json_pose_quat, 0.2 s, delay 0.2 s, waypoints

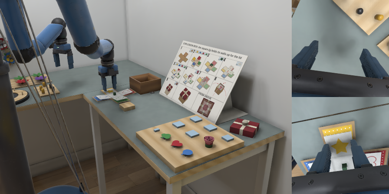R 470 113 28, 0 0 -100, 97 -25 0, 45. L 361 374 128, 0 0 -100, -25 97 0, 94. Base. Camera -368 -1041 533, 64 67 -37, 71 -70 -3
{"right": {"position": [0.470, 0.113, 0.028], "rotation": [0.001, -0.791, -0.611, -0.002], "gripper": 0.045}, "left": {"position": [0.361, 0.374, 0.128], "rotation": [0.001, 0.128, -0.992, 0.001], "gripper": 0.094}, "base": [0.000, 0.000, 0.000]}

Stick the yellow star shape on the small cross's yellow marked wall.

{"right": {"position": [0.470, 0.113, 0.029], "rotation": [0.001, -0.794, -0.608, -0.003], "gripper": 0.008}, "left": {"position": [0.361, 0.373, 0.128]}}
